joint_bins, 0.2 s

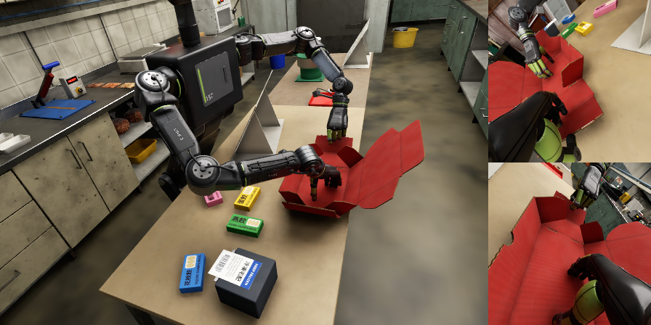R joints 54 20 -73 77 78 -53 -37, 480 23 797, 2 1 -100, 13 99 1, 75, tips 14 -1 124, 20 86 125, 4 91 125, -13 92 122, -28 93 108. L joints 82 69 -113 96 122 -42 -72, 402 301 822, -2 3 -100, -22 97 4, 22, tips 16 -23 104, 16 -76 107, 6 -43 75, -10 -40 66, -22 -39 59. Torso joints 438. Base. Camera 783 -685 1455, -56 61 -56, 79 59 -14

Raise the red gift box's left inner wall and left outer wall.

128 128 128 128 128 128 128 188 128 128 128 128 128 128 128 128 128 128 128 128 128 128 128 96 129 146 105 173 125 70 65 128 130 129 128 128 128 128 128 128 128 128 128 128 128 128 128 128 128 128
